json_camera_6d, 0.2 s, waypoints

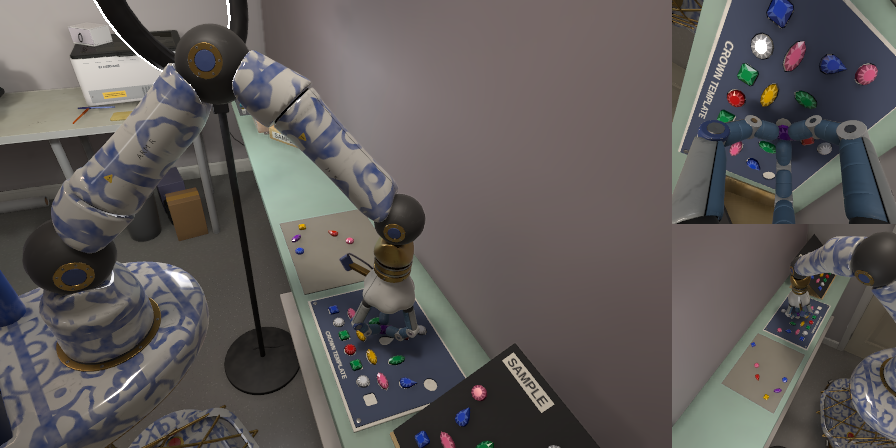R 87 194 729, -2 80 60, 93 -21 31, 13, tips 0 -15 132, 12 7 132, -12 7 133. Base. Camera 1467, 1 -80 -60
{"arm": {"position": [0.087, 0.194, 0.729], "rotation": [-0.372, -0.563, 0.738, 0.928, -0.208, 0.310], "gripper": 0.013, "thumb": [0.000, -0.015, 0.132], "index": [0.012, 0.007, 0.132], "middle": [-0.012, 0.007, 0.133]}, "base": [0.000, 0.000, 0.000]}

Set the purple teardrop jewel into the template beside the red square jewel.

{"arm": {"position": [0.092, 0.198, 0.726], "rotation": [-0.315, -0.574, 0.756, 0.949, -0.180, 0.259], "gripper": 0.000, "thumb": [0.000, -0.014, 0.131], "index": [0.008, 0.005, 0.130], "middle": [-0.008, 0.005, 0.130]}, "base": [0.001, 0.000, 0.000]}
